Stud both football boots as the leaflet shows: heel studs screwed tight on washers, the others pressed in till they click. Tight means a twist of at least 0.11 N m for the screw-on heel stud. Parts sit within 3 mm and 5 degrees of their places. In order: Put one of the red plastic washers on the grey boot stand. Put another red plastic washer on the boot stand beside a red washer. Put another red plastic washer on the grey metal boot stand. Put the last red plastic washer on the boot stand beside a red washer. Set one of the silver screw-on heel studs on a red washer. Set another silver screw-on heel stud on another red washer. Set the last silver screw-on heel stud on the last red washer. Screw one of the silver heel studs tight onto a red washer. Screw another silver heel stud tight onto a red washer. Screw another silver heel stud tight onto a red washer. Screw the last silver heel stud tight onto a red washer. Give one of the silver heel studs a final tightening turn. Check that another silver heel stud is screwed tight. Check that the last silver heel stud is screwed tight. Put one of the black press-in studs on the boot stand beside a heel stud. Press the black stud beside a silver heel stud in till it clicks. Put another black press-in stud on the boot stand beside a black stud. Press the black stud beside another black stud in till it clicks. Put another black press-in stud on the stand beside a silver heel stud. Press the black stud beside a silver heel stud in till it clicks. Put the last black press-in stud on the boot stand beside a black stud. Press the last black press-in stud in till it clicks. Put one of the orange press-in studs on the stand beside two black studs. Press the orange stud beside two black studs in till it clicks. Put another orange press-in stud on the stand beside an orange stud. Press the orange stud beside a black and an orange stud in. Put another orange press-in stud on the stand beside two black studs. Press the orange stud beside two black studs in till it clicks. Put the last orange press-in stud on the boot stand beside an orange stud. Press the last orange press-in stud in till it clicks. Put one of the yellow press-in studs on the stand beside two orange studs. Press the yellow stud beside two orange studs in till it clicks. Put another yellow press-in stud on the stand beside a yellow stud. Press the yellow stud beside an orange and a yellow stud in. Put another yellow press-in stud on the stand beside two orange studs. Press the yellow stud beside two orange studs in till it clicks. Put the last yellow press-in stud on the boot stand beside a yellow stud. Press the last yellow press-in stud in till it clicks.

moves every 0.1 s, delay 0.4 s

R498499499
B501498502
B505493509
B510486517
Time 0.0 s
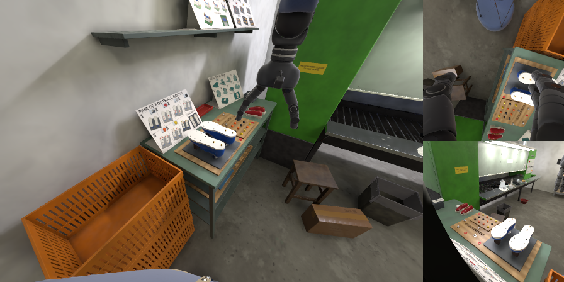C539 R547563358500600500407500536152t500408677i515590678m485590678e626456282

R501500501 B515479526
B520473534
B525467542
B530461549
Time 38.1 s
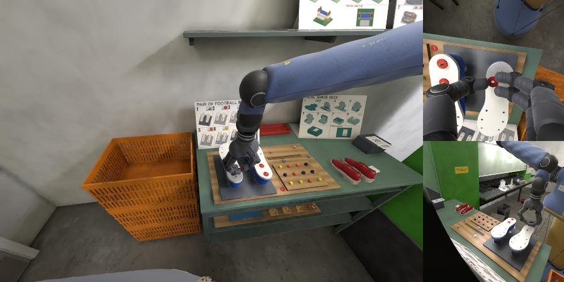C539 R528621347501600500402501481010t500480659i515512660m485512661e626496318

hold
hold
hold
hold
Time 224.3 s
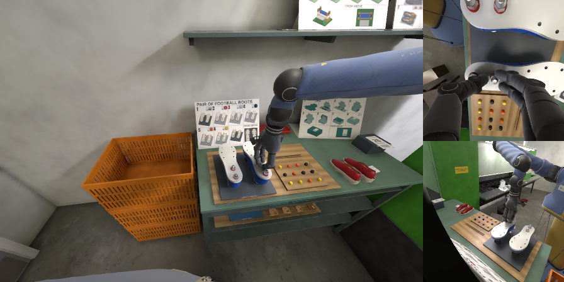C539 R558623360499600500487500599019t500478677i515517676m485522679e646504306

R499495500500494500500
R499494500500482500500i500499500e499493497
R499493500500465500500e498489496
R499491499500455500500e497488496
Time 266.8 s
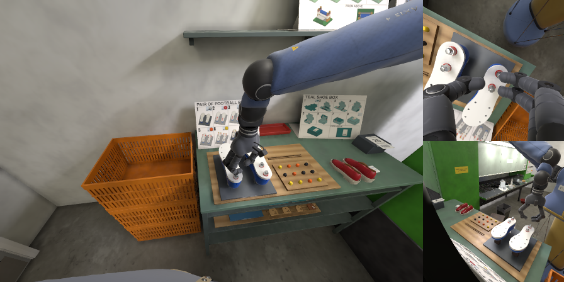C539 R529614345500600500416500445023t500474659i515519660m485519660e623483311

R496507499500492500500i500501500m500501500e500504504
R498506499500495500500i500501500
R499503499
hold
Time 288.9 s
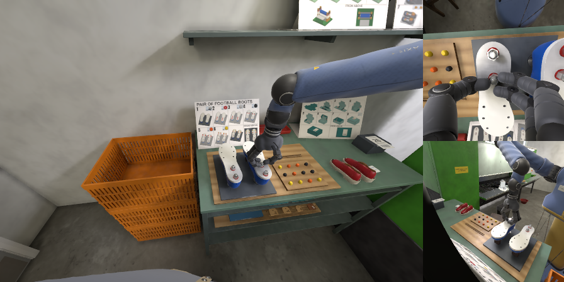C539 R558627362500600500400500498008t500483658i515517660m485510660e641497306

R499499499500517499500t500513492i500488494m500495497
R499500499500517499500t500514491i500486493m500496498
R499500499500517500500
R499499499500516500500e504504499
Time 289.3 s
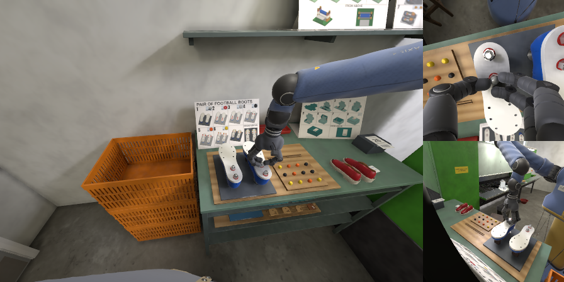C539 R558627361499600500401500517005t500484659i515517660m485505657e641497306

R499500500500510500500
R498500500
hold
hold
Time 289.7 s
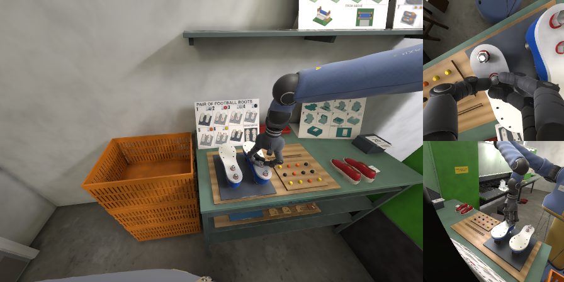C539 R559627361500600499408500540002t500485659i515518660m485500654e643499306

R498499500t500507496i500492497
R498498500t500500501i500499500
R498498500501500499500t500498500i500501500m500502500
R498496500501499499500t500497500i500503500m500503500
R498493499500497500500t500496499i500505499m500505500
R499491499500494500500t500496500i500505500m500512503
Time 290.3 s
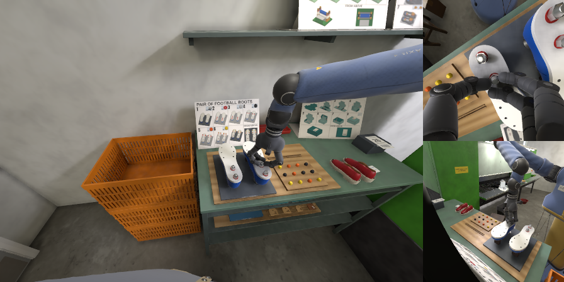C539 R559627361499600499411500545002t500485659i515518661m485500654e643499306

R499490498500488500500i500501500m500513504
R498490497500482500500t500499500i500497500m500512505
R498491495500477500500m500508504e499490495
R498491494500474500500
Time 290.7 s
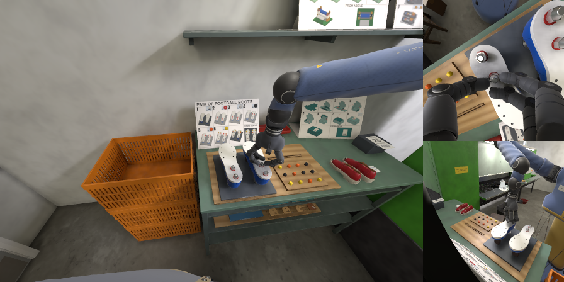C539 R559625361500600500409500542009t500481659i515521660m485504654e643498305

R498492492500470500500
R498494490500467500500
R498495488500464499500m500501500e499490493
R498495487500462499500e498489493
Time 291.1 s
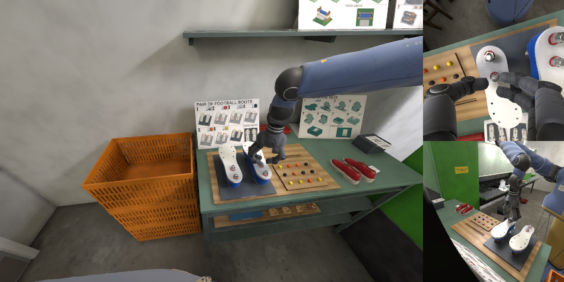C539 R559622360500600500401500514016t500479659i515520660m485517660e642495304

R498496487499461500500e500491493
R498498487499462500500e502493494
R498500487500465500500e502495495
R498500488500471500500e502497496
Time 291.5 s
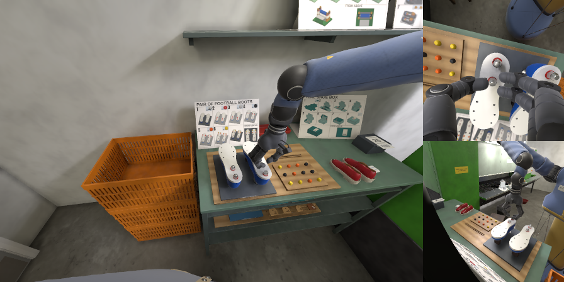C539 R558619356500600500407500464017t500479659i515519660m485518660e642490301

R498502492500481500500e502500498
R498504497500490500500
R499503499500496500500
R499501499
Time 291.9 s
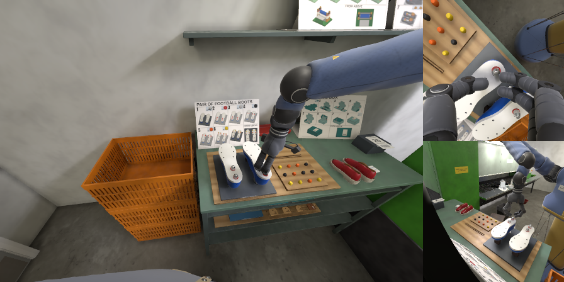C539 R558619350500600500438500421017t500479659i515519660m485519660e642486298

R499499499500500500500
R498499499
hold
hold
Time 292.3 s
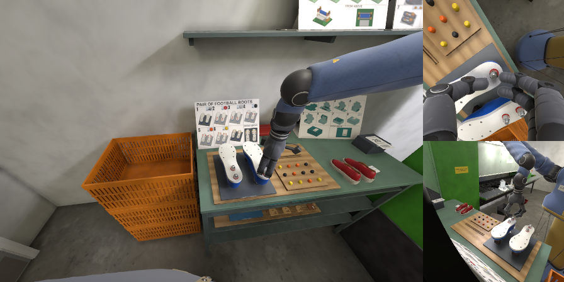C539 R558621349500600500450500413017t500479659i515519660m485519660e642486298

hold
R499507500500499500500
R499514499
R499514499500499500500
R499508499t500505500i500496500m500496500
R498504500i500495500m500495500
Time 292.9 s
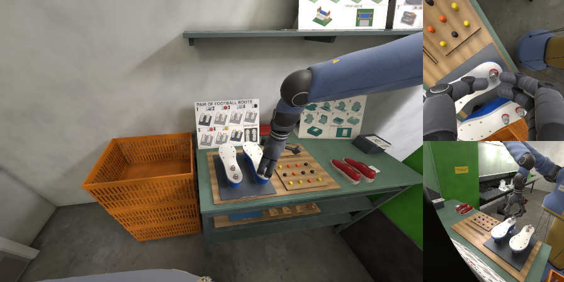C539 R558621349500600500450500413017t500479659i515519660m485519660e642486298

Rt500505500i500495500m500495500
R498500499t500499500i500499500m500495500
Rm500495500
Ri500500499m500495500
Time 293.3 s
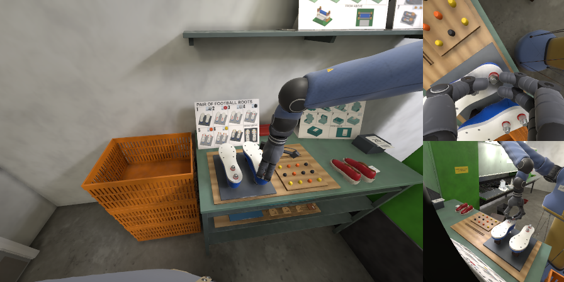C539 R558627349500600500451499413016t500480659i515518660m485518660e642490301

R499500499500501499500m500495500
R499499500500506499500t500503498i500498499m500499499
R499499500500512500500i500497499
R499499500500516500500t500504499m500500499e504504499
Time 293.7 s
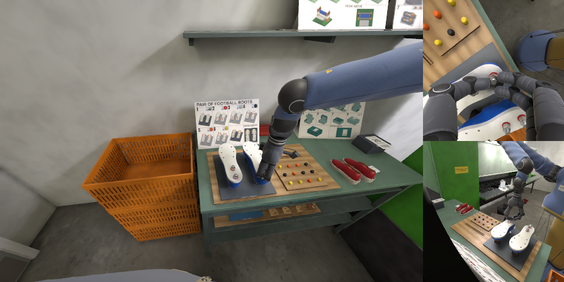C539 R558627349500600500451500413010t500482659i515516660m485512660e642491301

R500499500500517500500t500504498i500496499m500499499
R499499500500516500500i500495499
R499500500500516500500t500505497m500498499
R499500500500516500500t500506497i500494498e503503500
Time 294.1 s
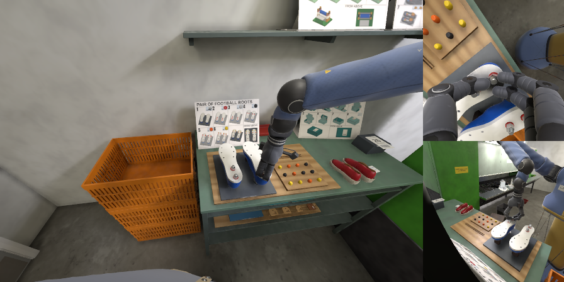C539 R558627349500600500444500417008t500482658i515516660m485509659e642491301

R499500500500515500500m500498499
R499500500500510500500t500507497i500493497
R498500500m500498499
hold
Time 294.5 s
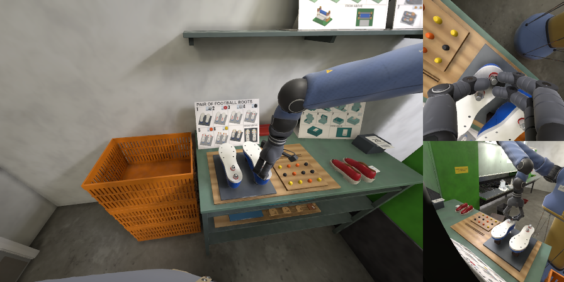C539 R558627349500600500426500433008t500482659i515516660m485508659e643492301

hold
R498500500501501500500t500508496i500491496m500499499
R498500500501503500500
hold
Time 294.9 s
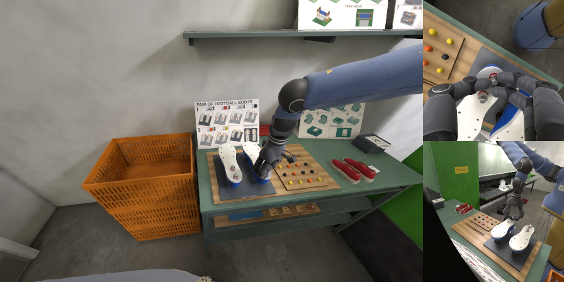C539 R559627349500600499417499445006t500483658i515516661m485506658e643493301

Rt500509495i500490495m500498499
hold
hold
R497500500500502500500t500510494i500489494m500498499
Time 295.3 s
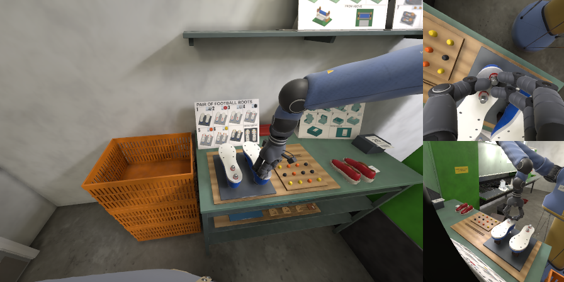C539 R559627350500600500415500447005t500483658i515516661m485505657e644493301

R497500500500503500500
hold
Rt500511494i500488493m500499499
hold
hold
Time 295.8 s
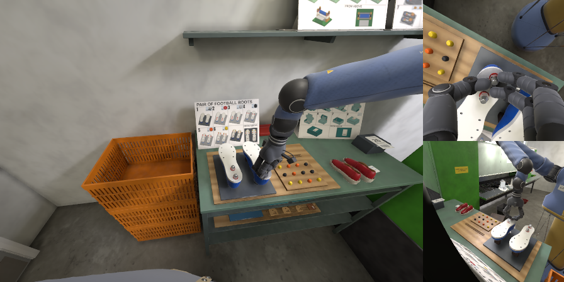C539 R559627349500600500414500448004t500483658i515516661m485503656e644493301

R497499500t500506497i500493497
Rt500499500i500499500
R497498500500499500500t500498500i500502500m500502501
R497496500t500497500i500503500m500504501
R498493500t500496500i500505500m500505501
R499490500m500508501
R499487499t500499500i500501499m500511502
R499487499m500511503
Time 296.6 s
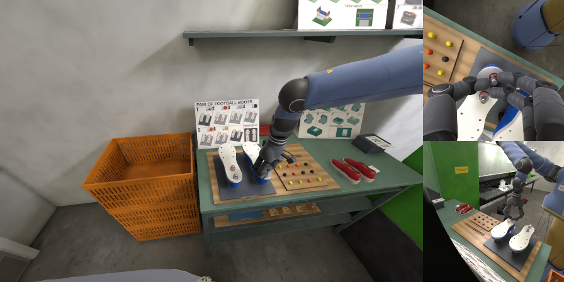C539 R559627349500600499414499448005t500482658i515516661m485502655e643493301

R499491499m500508503
R499496500i500499500m500505502
hold
hold
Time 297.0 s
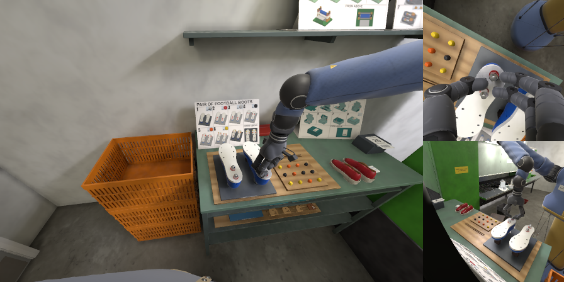C539 R559623349500600500414500448014t500479658i515521661m485510657e644491300

R498499499500497500500
R498499499501492500500e499498499
R498499499501486499500
R498500499500481499500
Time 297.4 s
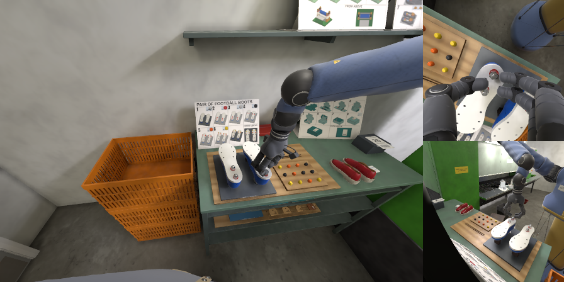C539 R559621350500600500414499448017t500479658i515519660m485518659e644490299

R497501499500478500500
R498501499500477500500e500499499
R498500499500480500500
R498500499500486500500
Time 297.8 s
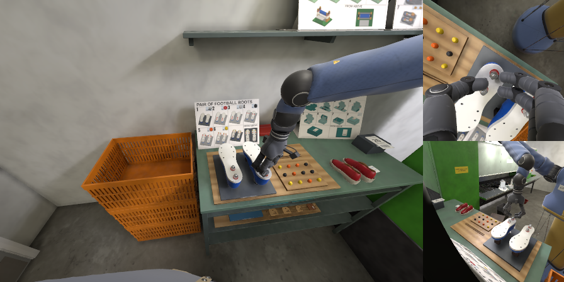C539 R558621350500600500421500439017t500479658i515519660m485519659e643489299

R498505499500493500500
R499511499
R499511499
R499507500500500500500t500505500i500496500m500497500
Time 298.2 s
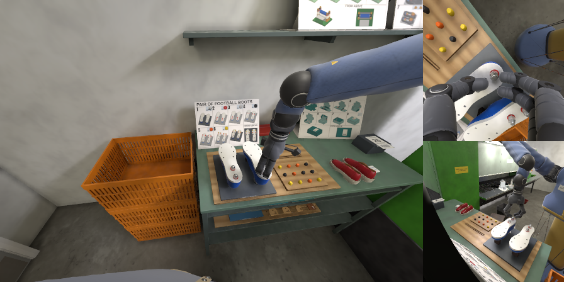C539 R558622349500600500444500417017t500479658i515519660m485519659e642487299

R498503500i500495500m500496500
R498501499t500505500i500495500
Rt500504501i500501500m500496501
Rt500499500i500501500m500496501
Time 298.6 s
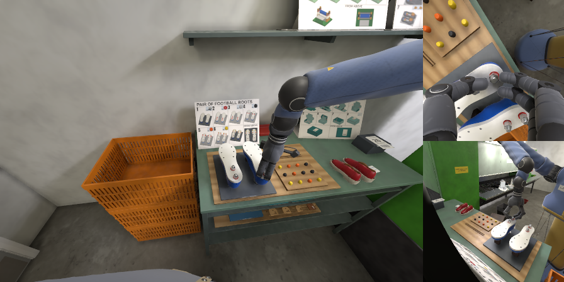C539 R558626349500600500449500414017t500479658i515519660m485519659e642490301

Rm500496501
Rm500495500
Rm500494500
R499499500500501500500t500504498i500497498m500498498
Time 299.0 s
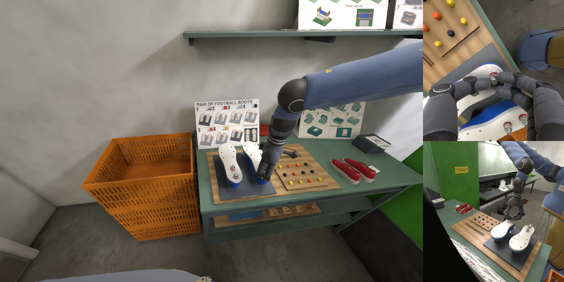C539 R558627349500600500450500414010t500483659i515517661m485515660e642491301

R499499500500506500500t500511495i500492496m500494496e500500500
R499499500500511500500t500516491i500487493m500491493
R499499500500513500500t500514492
R499499499500514500500t500515490i500485492m500494496
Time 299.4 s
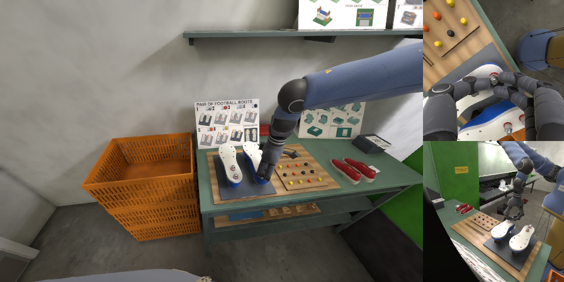C539 R558627349500600500450500414009t500482659i515518660m485509660e642491301

R499499499500515500500t500515490i500484492
R498500499500514500500t500517489i500482491m500496499
R498500499500513499500
R498500499500512499500
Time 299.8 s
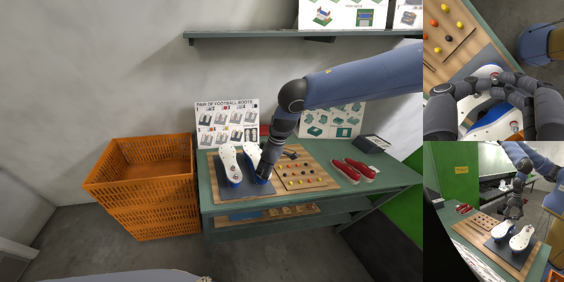C539 R558627350500600500439500421002t500485658i515518660m485501655e642491301

R498500499500509500500
R498500499500506500500
Re501501499
hold
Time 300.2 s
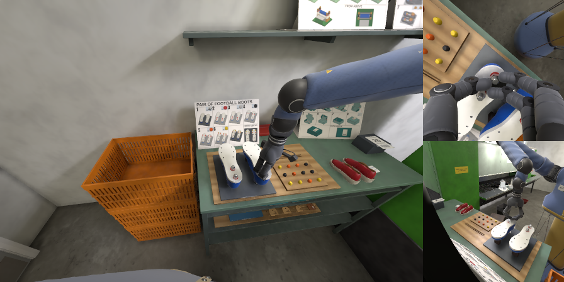C539 R558627350500600500425500434001t500485659i515518661m485499654e643492302

hold
hold
R498499498t500513492i500486494m500498499
R498499498500500500500t500505497i500495498m500499499
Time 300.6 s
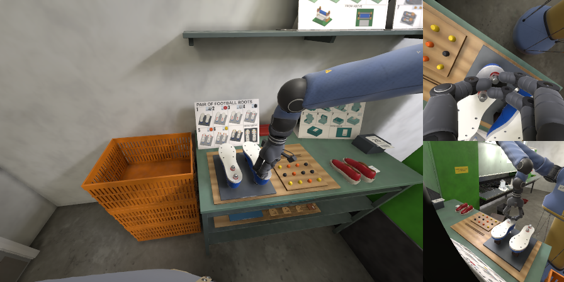C539 R559627350500600500420500441001t500485659i515518661m485499655e643492302

R498498498t500499500i500501500m500501500
R498497498500500500500t500498500i500502500m500502500
R498493499t500496500i500504500m500504500
R499489499t500496499i500506500m500505500
R499487499t500496500i500504500m500515503
R499487499i500500499m500515504
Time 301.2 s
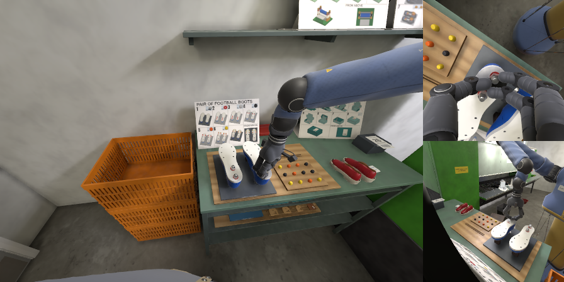C539 R559626350500600500420500440001t500485659i515518661m485499655e643492301

R498491500t500499500i500496499m500513504
Rm500507503
R499499500
Rm500502501
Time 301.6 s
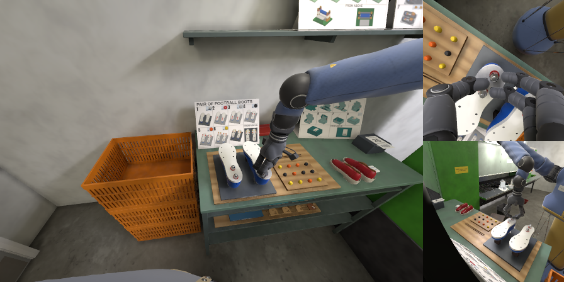C539 R559623350500600500420500440011t500480659i515523661m485505655e643490300

hold
hold
R501494501t500501500i500499500
R506491503e505496493
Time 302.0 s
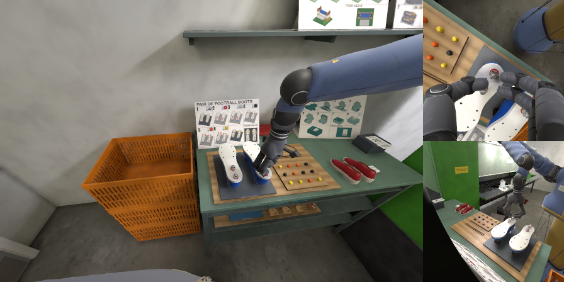C539 R559621350500600500420500440017t500479659i515520660m485518660e643489299

R519492509500502500500e511498488
R531497514500504500500e517504485
R541503519500505500500e520510485
R546508521500506500500e520513487
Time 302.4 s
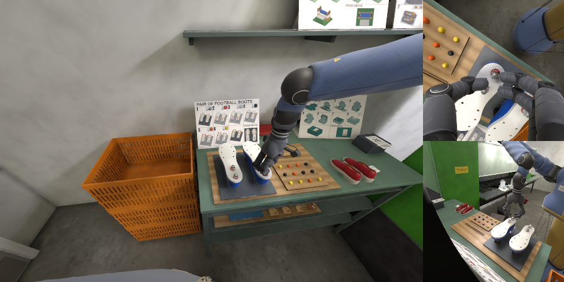C539 R559620350500600500420500440017t500480659i515519660m485519660e643489298

R545515521501506499500e519516491
R542523520501506499500e516520496
R535533516501507499500e513526502
R526540513501506499500e511529507
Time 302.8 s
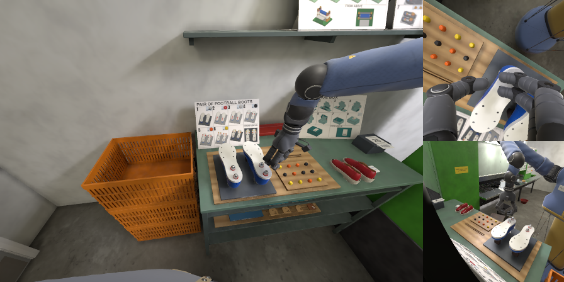C539 R574620357499600499416499445016t500480659i515518660m485519660e649489293

R516542508501505499500e508529510
R508538504501504499500e505526510
R501527500e503519508
R499515499501501500500
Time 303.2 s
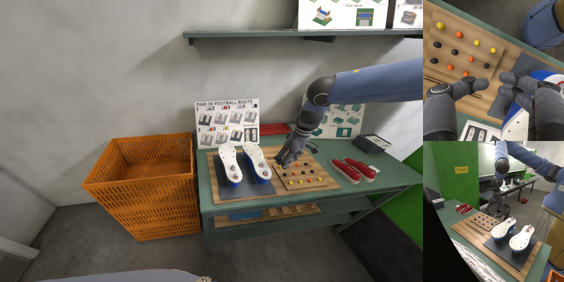C539 R591632365499600499412499453016t500480659i515518660m485519660e656497291

R498506499
hold
hold
hold
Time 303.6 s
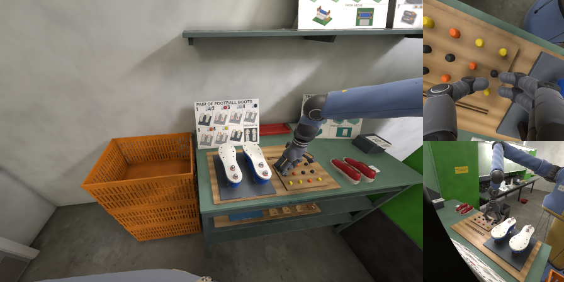C539 R595646367500600500410500457016t500480659i515518660m485519660e657507294

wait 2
R498508500
R498516500
R498515500
R498508499t500504500i500496500m500496500
